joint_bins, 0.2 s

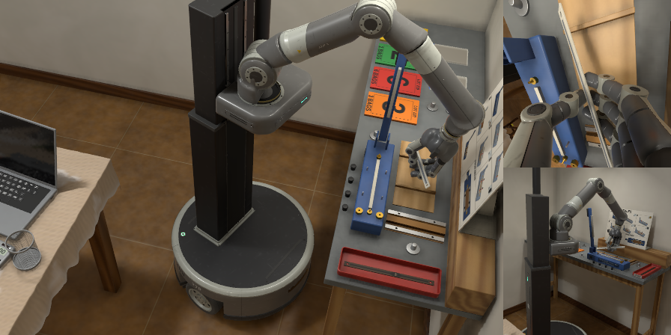R joints -21 45 -4 88 -15 76 -15, 561 178 88, -31 -4 -95, 94 13 -31, 0, tips 0 -11 174, 30 2 177, 0 8 178, -30 3 177. Torso joints 784. Base. Camera 921 -1196 1495, -40 54 -74, 79 61 2

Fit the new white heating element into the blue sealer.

124 133 129 126 131 125 135 0 128 128 128 128 128 128 128 128 128 128 128 128 128 128 128 128
